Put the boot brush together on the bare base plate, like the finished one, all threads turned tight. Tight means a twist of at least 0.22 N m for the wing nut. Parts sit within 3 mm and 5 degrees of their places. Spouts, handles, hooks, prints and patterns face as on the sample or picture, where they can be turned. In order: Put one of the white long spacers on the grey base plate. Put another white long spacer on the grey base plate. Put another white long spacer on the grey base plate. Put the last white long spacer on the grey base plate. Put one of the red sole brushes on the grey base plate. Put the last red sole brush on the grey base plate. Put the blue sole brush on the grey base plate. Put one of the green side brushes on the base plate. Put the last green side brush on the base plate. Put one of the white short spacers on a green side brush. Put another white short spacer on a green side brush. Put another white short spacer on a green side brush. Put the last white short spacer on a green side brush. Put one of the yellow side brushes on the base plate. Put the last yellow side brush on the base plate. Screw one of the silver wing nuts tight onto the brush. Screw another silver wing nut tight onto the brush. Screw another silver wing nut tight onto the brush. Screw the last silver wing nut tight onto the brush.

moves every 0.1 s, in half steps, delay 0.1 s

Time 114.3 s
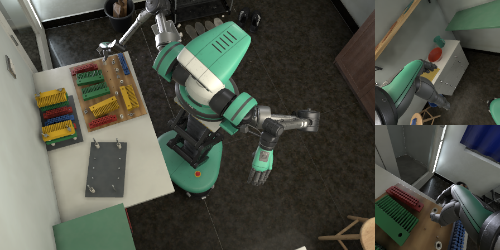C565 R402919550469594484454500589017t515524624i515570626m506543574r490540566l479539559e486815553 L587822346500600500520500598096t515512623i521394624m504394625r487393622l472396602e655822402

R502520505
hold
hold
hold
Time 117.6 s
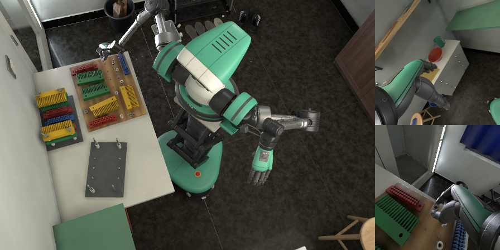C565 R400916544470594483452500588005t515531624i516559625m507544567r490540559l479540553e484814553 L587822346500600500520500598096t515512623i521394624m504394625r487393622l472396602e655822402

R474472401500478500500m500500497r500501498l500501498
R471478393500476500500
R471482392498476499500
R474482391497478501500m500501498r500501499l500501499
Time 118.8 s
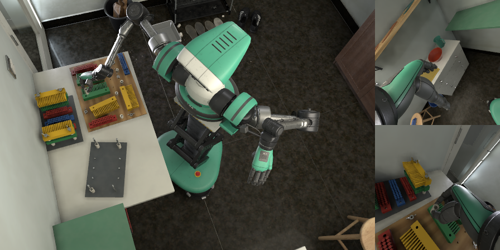C565 R386903478481594471416500554006t515531624i516559625m507545562r490543556l478542550e458822543 L587822346500600500520500598096t515512623i521394624m504394625r487393622l472396602e655822402

R504480389499474502500
R508478389499474502500
R514478390500476500500
R519478390500476500500
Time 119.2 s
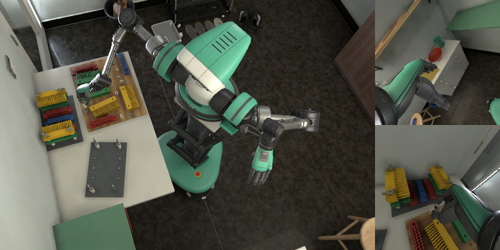C565 R388898455486594468408500538006t515531624i516559625m507545562r490543556l478542550e448827535 L587822346500600500520500598096t515512623i521394624m504394625r487393622l472396602e655822402

R524480392500474500500
R528480394498474499500
R534480395498476499500
R538478396499476502500
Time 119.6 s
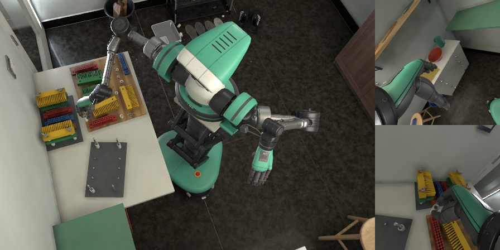C565 R394894433493594466402500521006t515531624i516559625m507545562r490543556l478542550e440831525 L587822346500600500520500598096t515512623i521394624m504394625r487393622l472396602e655822402

R543478399499476502500
R546478398500476500500
R548480399500476500500e467510429
R548480399500476500500
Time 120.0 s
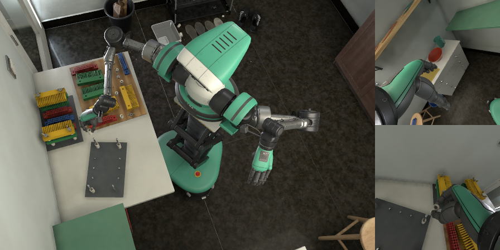C565 R403890412498594466400499504006t515531624i516559625m507545562r490543556l478542550e432835512 L587822346500600500520500598096t515512623i521394624m504394625r487393622l472396602e655822402

R548478399500476500500
R550480400498476499500
R549480401498476499500
R549480401500476500500
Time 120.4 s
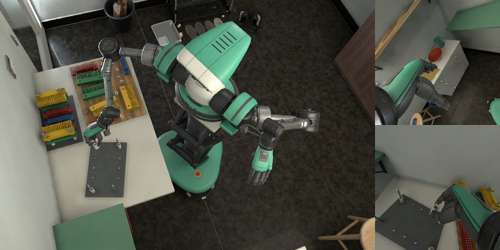C565 R413886391504594466401499487006t515531624i516559625m507545562r490543556l478542550e428837496 L587822346500600500520500598096t515512623i521394624m504394625r487393622l472396602e655822402

R550478400500476500500e492502414
R550478398499476502500e496496414
R550478400497476501500e502494410
R549482401500476500500
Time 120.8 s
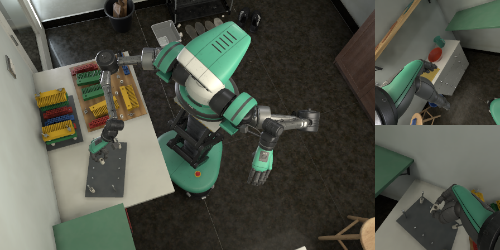C565 R423882370509594467405499470006t515531624i516559625m507545562r490543556l478542550e427837477 L587822346500600500520500598096t515512623i521394624m504394625r487393622l472396602e655822402

R544494406500478500500
R540510415498480499500
R530538437498484499500
R519558460497490501500
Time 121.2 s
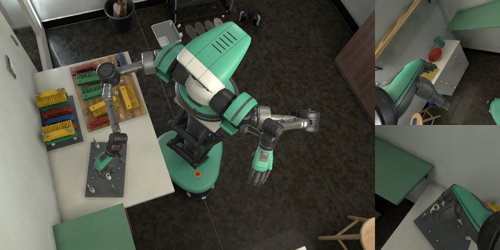C565 R431884352514594469410500456006t515531624i516559625m507545562r490543556l478542550e430839462 L587822346500600500520500598096t515512623i521394624m504394625r487393622l472396602e655822402

R509562482e509520480
R503550495e505514494
R500528500500500500500t501512496i501490497e503508499
hold
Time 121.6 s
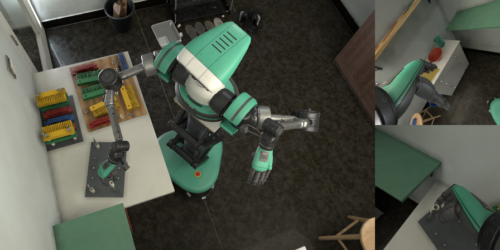C565 R432894350515594469411499455006t515532624i516560625m507545562r490543556l478542550e431842460 L587822346500600500520500598096t515512623i521394624m504394625r487393622l472396602e655822402

hold
hold
R498506504
R496512505
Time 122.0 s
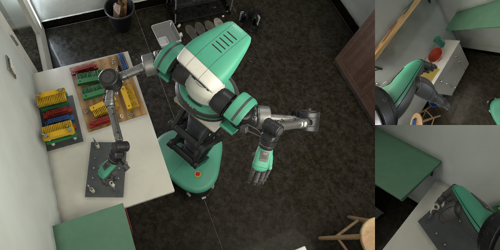C565 R432894350514594469411499455005t516532624i515560626m507545562r490543556l478542550e431842460 L587822346500600500520500598096t515512623i521394624m504394625r487393622l472396602e655822402

R496516503
R499516502
R502516501
R500518500
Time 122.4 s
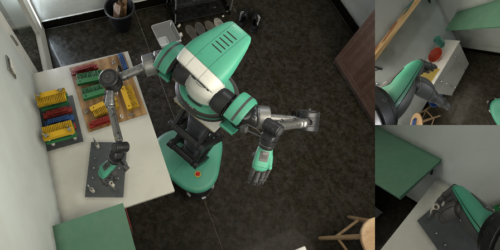C565 R432898350515594469411499455005t516532624i515560626m507545562r490543556l478542550e431844460 L587822346500600500520500598096t515512623i521394624m504394625r487393622l472396602e655822402

R500528500
R500542500
R500556500
R500564500
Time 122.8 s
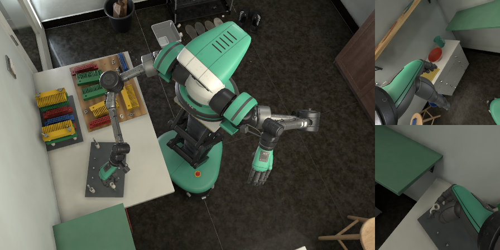C565 R432906350515594469411499455005t516532624i515560625m507545562r490543556l478542550e432848459 L587822346500600500520500598096t515512623i521394624m504394625r487393622l472396602e655822402

R500568500e510524494
R499568502
R499566502
R499562502
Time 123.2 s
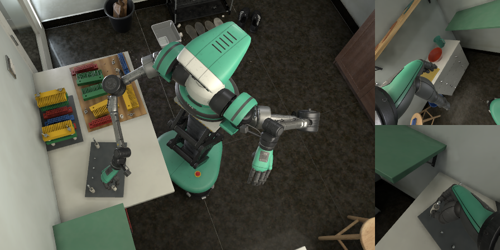C565 R432920350515594469411499455005t516532624i515560625m507545562r490543556l478542550e435853458 L587822346500600500520500598096t515512623i521394624m504394625r487393622l472396602e655822402

R499550502
R499536502
R499524502
R499518502
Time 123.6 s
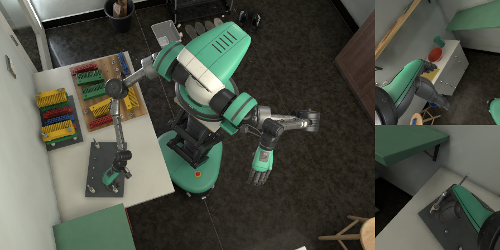C565 R432928350515594469411499455005t516532624i515560625m507545562r490543556l478542550e437857457 L587822346500600500520500598096t515512623i521394624m504394625r487393622l472396602e655822402

R499510502t499510497i502488496
R500504500
hold
hold
Rt499508498i501492498
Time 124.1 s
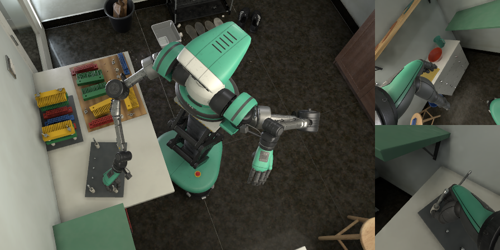C565 R432929350514594469411499455005t516532624i516560625m507545562r490543556l478542550e437858457 L587822346500600500520500598096t515512623i521394624m504394625r487393622l472396602e655822402

Rt500503499i501497499
Rt500499500i500501500
Rt500499500i500501500
Rt500498500i500502500
Rt500498500i500502500
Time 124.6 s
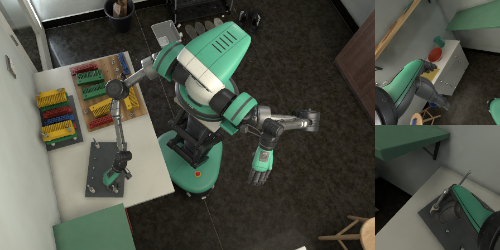C565 R432930350514594469411499455008t516530624i516562626m507545562r490543556l478542550e437858457 L587822346500600500520500598096t515512623i521394624m504394625r487393622l472396602e655822402

Rt500494500i500507500m500500502r500499501l500499501
Rt499495500i499507500r500499502l501497503
Rt499497500m500498507r500498506l500499504
Rm500498508r500499504l501498504
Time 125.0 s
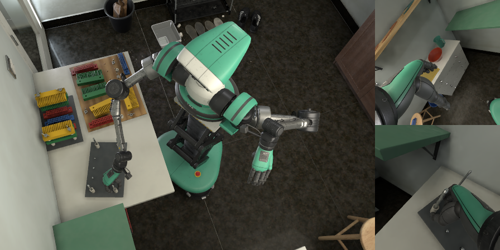C565 R432930350514594469411499455017t516525624i515569626m507544566r490542558l478540553e437858457 L587822346500600500520500598096t515512623i521394624m504394625r487393622l472396602e655822402

Rm499499507r500499506l501499505
R500492500m500500502r500499505
R500484500m500500502r500499503l500501503e493486501
R500480500r500500502l500500502
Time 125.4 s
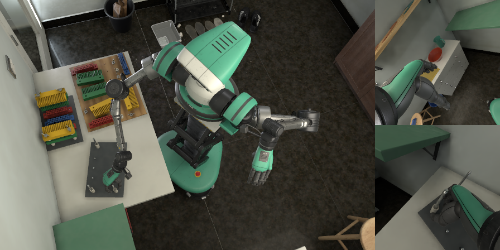C565 R432928350514594469411499455017t515525624i515570626m507543572r490540565l479539558e437857457 L587822346500600500520500598096t515512623i521394624m504394625r487393622l472396602e655822402

R499482502
Rm500501501r500500501
Rm500501501
hold
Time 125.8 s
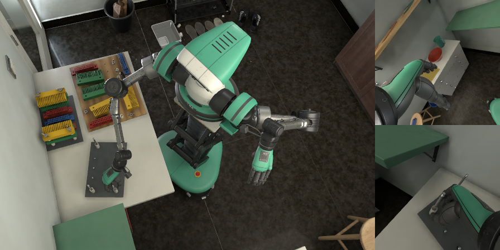C565 R432926350514594469411499455017t515525624i515570626m507543574r490540566l478539559e436856457 L587822346500600500520500598096t515512623i521394624m504394625r487393622l472396602e655822402

hold
Rt500499500i500501500m499500501
Rt499491502i501510502m499501510r500499505l501500501
Rt499478502i502521501m498513534r499501525l501498514
Rt500469500i502526500m498544548r498527550l499510538
Rt501473497i504524497m498557538r498555549l493542546
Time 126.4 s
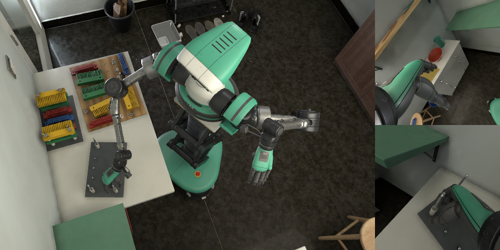C565 R432926350514594469411499455055t515504626i517591627m504557610r489542595l480537578e436856457 L587822346500600500520500598096t515512623i521394624m504394625r487393622l472396602e655822402

Ri505515497m500542516r499563527l492562528
Rt500493498m500524501r500536505l495550505
Rm500511499r500518498l499527493
Rl500510495
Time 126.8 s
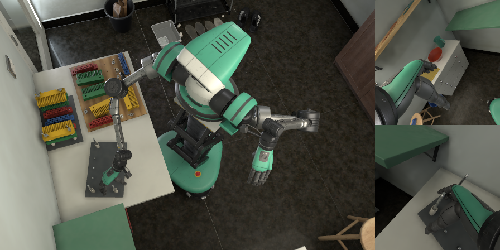C565 R432926350514594469411499455096t515488623i521605624m504604625r488602623l472600605e436856457 L587822346500600500520500598096t515512623i521394624m504394625r487393622l472396602e655822402

Rl500505497
hold
R500488500t500510501i500495501m500494500r500495499l500495502
R500470500t500516501i500489501m500489500r500489500l500491504
R500446500t500515501i500488501m500488500r500489500l500489505
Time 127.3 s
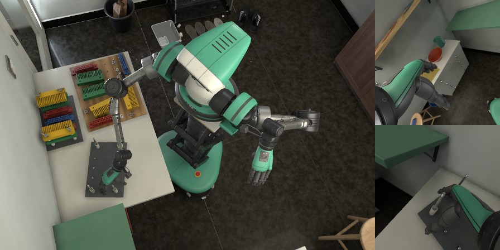C565 R432925350514594469411499455094t515494624i521602625m504603625r488603622l473598606e436855458 L587822346500600500520500598096t515512623i521394624m504394625r487393622l472396602e655822402

R500424500t500513500i500488500m500488500r500488500l500489502
R500410500t500513500i500489500m500488500r500489500l500488501e482458509
R500404500t500514500i500489500m500488500r500489500l500490500e483454508
R497408507501500498500t500506500i500489500m500488500r500488500l500497500e485458513
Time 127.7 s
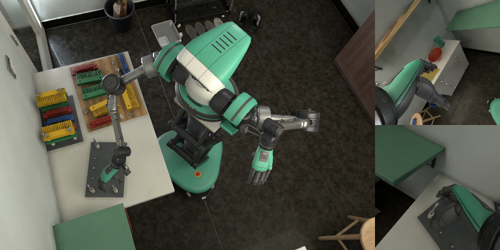C565 R432909350514594469411499455060t515512624i521586626m504587625r488588622l473581610e432847460 L587822346500600500520500598096t515512623i521394624m504394625r487393622l472396602e655822402

R493410519501504498500t500503500i500490500m500489500r500488500l500497500e484462519
R486426540503510499500t500502500i500495500m500495500r500495500
R478454565505516498500i500496500m500496500r500496500
R471480586506522496500t500499500i500498500m500499500
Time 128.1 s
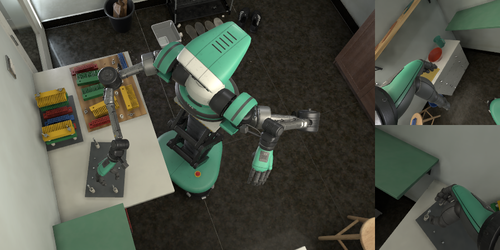C565 R430892356513594469409500459043t515517624i521575626m504575625r488576622l473577610e429841466 L587822346500600500520500598096t515512623i521394624m504394625r487393622l472396602e655822402

R464500600506526496500t500504499i500496499m500497499
R463514606506528496500t500502500i499500500m500499500e490492577
R464520609507528499500t500503500i500499500m500499500
R464520609507528499500t500500501i500501500m500501500
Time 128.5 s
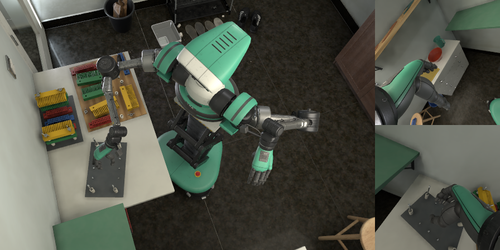C565 R423892376510595471403503477038t515520624i521573625m504573625r488574622l473577610e427840482 L587822346500600500520500598096t515512623i521394624m504394625r487393622l472396602e655822402

R464520609508528497500
R461520610508528497500i500501500
R461520610508528497500
R462520608506528496500
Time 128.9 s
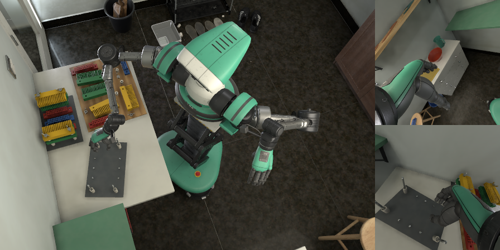C565 R416896399506596473400505496039t515520625i521573625m504574625r488574622l473577610e429839499 L587822346500600500520500598096t515512623i521394624m504394625r487393622l472396602e655822402

R465518607506528496500
R465518607508526497500
R463518606508526497500
R463516606507528499500
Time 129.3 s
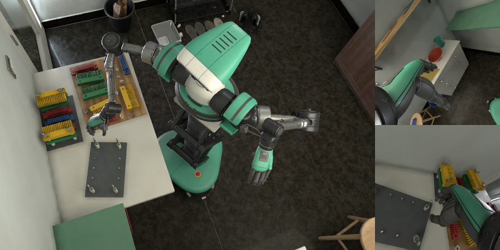C565 R409900421503597477402507516039t515520625i521574625m504574625r488574622l473577610e434836514 L587822346500600500520500598096t515512623i521394624m504394625r487393622l472396602e655822402

R463516606507528499500
R463516606508528497500
R462518608506528496500
R462518608506528496500
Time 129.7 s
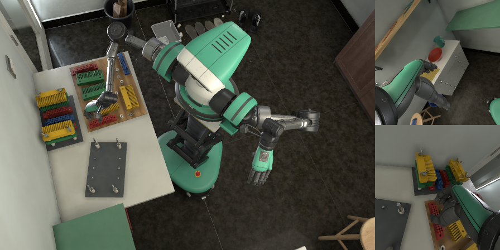C565 R401904444501598481407508536039t515520625i521574625m504574625r488574622l473577610e440831526 L587822346500600500520500598096t515512623i521394624m504394625r487393622l472396602e655822402

R463518606507528499500
R463516606507528499500
R463518606508528497500e529488533
R463518606506528496500e527492528
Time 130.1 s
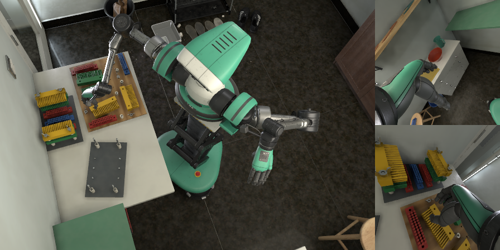C565 R394907466499599485416507554039t515520625i521574625m504574625r488574622l473577610e447827534 L587822346500600500520500598096t515512623i521394624m504394625r487393622l472396602e655823402

R463516606505528498500e526494525
R462514608507528499500
R463518606508526497500
R463518606508526497500
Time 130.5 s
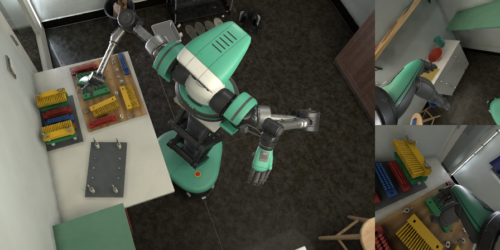C565 R386911488498599489429506570039t515520625i521574625m504574625r488574622l473577610e451825538 L587822346500600500520500598096t515512623i521394624m504394625r487393622l472396602e655822402

R463516606507528499500
R463516606507528499500
R463518606505528498500
R463516606505528498500
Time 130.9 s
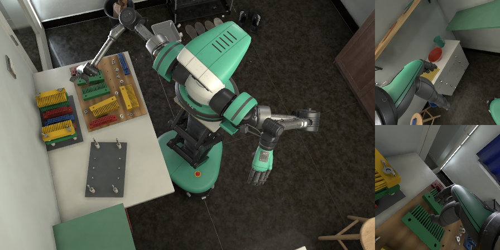C565 R379915510499600494443504582039t515520625i521574625m504574625r488574622l473577610e452825539 L587822346500600500520500598096t515512623i521394624m504394625r487393622l472396602e655822402

R464516605507528499500
R466516595507524499500
R471514581507520499500
R479516559505516498500
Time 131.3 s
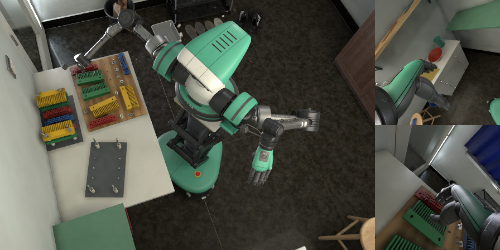C565 R372919531499600498460502592039t515520625i521574625m504574625r488574622l473577610e449826536 L587822346500600500520500598096t515512623i521394624m504394625r487393622l472396602e655822402

R488524534
R494524513502504501500
R498514504
hold
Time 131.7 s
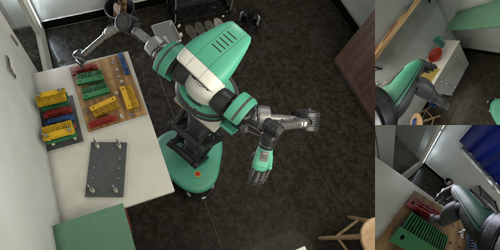C565 R370923538500600500465500594039t515520625i521574625m504574625r488574622l473577610e447828534 L587822346500600500520500598096t515512623i521394624m504394625r487393622l472396602e655822402

hold
hold
R501514498
R500530496498498499500
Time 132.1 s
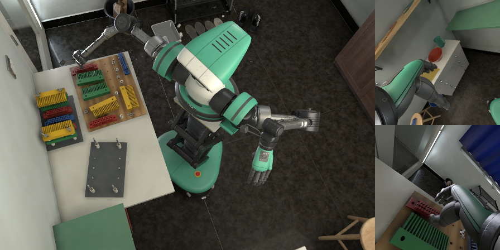C565 R370924538500600500466500594039t515520625i521574625m504574625r488574622l473577610e447828533 L587822346500600500520500598096t515512623i521394624m504394625r487393622l472396602e655822402

R500534496
R499526497499500502500
R500514500
hold
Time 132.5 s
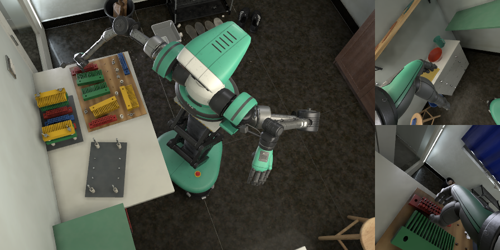C565 R369930537499600499465501594039t515520625i521574625m504574625r488574622l473577610e445830531 L587822346500600500520500598096t515512623i521394624m504394625r487393622l472396602e655822402

hold
hold
Rt500505499i500497500m500498500r500497500l500499500
Rt500507499i500495500m500496500r500494500l500497500
Ri500495500m500496500l500497500
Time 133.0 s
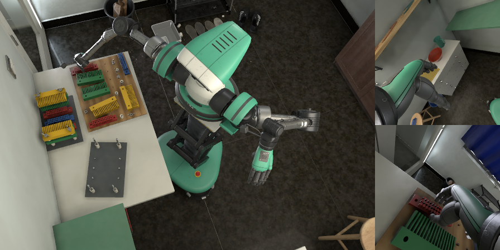C565 R369930537499600499465501594033t515523624i521571625m504572625r488571622l473576610e445830531 L587822346500600500520500598096t515512623i521394624m504394625r487393622l472396602e655822402

Rt500504500i500495500m500496500r500494500l500497500
Rt500503500i500495500m500496500r500494500l500496500
Rt500503500i500495500m500496500r500494500l500496500
Rt500498500i500501500m500496500r500499499l500496500
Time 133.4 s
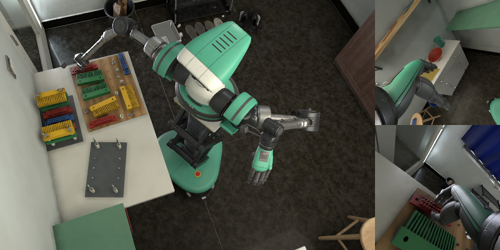C565 R370930537499600499465501594026t515526624i521566626m504567625r488565622l473571610e445830531 L587822346500600500520500598096t515512623i521394624m504394625r487393622l472396602e655822402

Ri500501500m500496501l500495500
Rm500496501l500495500
Rt500505499i500496499m500500499l500494500
Rt501514497i500493498m500499498
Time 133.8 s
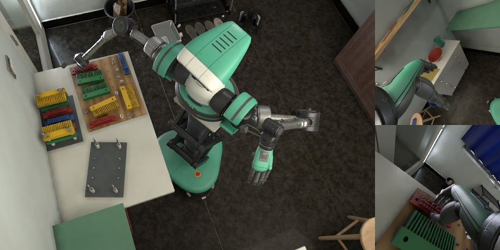C565 R369930537499600499465501594026t515524624i521566625m504564626r488565621l472565610e445830531 L587822346500600500520500598096t515512623i521394624m504394625r487393622l472396602e655822402

Rt501521495i500490497m500497498r500499500
R500496500t501520494i499490497m500495498
R500482500i499489497m500494498r500498500
R501462498500498500500i499488497
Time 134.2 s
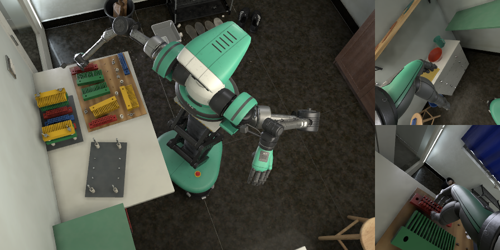C565 R369929537499600499465501594023t516528624i521566625m504566625r488565621l472562610e445830532 L587822346500600500520500598096t515512623i521394624m504394625r487393622l472396602e655822402

R504442491500494500500t501518495r500497499
R509432476500486500500m501493498e535478534
R519440451500472500500e538484536
R527456429500460500500e537482530
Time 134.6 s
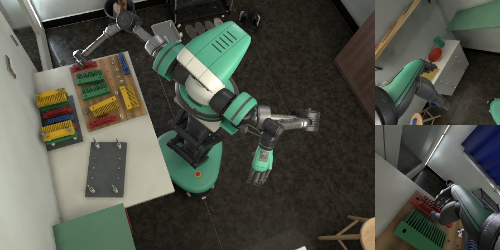C565 R371916532499600499455500590023t516527624i521565625m504565625r488564621l472562610e451826538 L587822346500600500520500598096t515512623i521394624m504394625r487393622l472396602e655822402

R534470410500450500500
R535478402501444498500
R538480396499440497500
R538480396498440499500
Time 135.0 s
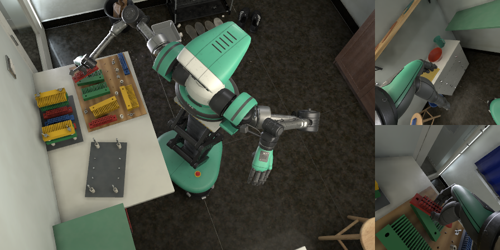C565 R378911513500600500425500566023t516527624i521565625m504565625r488564621l473562610e457822542 L587822346500600500520500598096t515512623i521394624m504394625r487393622l472396602e655822402

R539480399498442499500
R537480398498442499500
R537480398498442499500
R538480396500442500500e503504504
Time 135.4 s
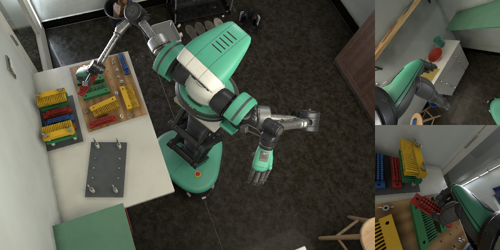C565 R386907492500600499405500530023t516527624i521565625m504565625r488564621l472562610e459820543 L587822346500600500520500598096t515512623i521394624m504394625r487393622l472396602e655822402

R538480396500442500500
R538480396498442499500
R537480398498442499500
R537480398498442499500
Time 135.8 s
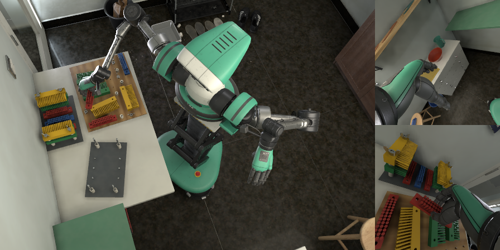C565 R394903470500600500401500489023t516527624i521565625m504565625r488564621l472562610e457821542 L587822346500600500520500598096t515512623i521394624m504394625r487393622l472396602e655822402

R538480396498442499500
R537480398500442500500
R537480398500440500500
R537480398500440500500
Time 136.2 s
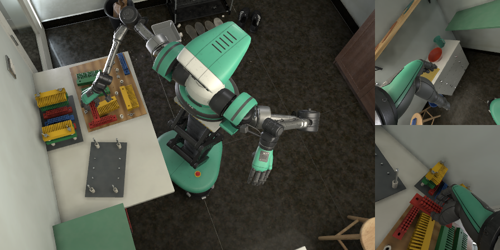C565 R401899449500600500414500449023t516527624i521565625m504565625r488564621l472562610e451823537 L587822346500600500520500598096t515512623i521394624m504394625r487393622l472396602e655822402

R537478398498442499500
R540478397498442499500
R538478396498442499500
R538480396500442500500
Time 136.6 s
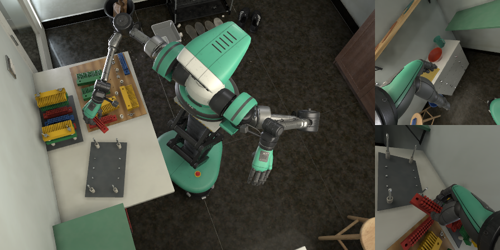C565 R409895428500600500442500418023t516527624i521565625m504565625r488564621l472562610e442829528 L587822346500600500520500598096t515512623i521394624m504394625r487393622l472396602e655822402

R537480398500442500500
R539480399500442500500
R538486401497444501500e461524420
R535498408497448501500
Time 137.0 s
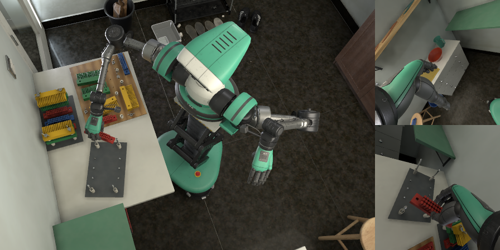C565 R417891407501600501480501402023t516527624i521565625m504565625r488564621l472562610e433835513 L587822346500600500520500598096t515512623i521394624m504394625r487393622l472396602e655822402

R526524426499458502500
R520552448500468500500
R511576472500482500500
R505586489
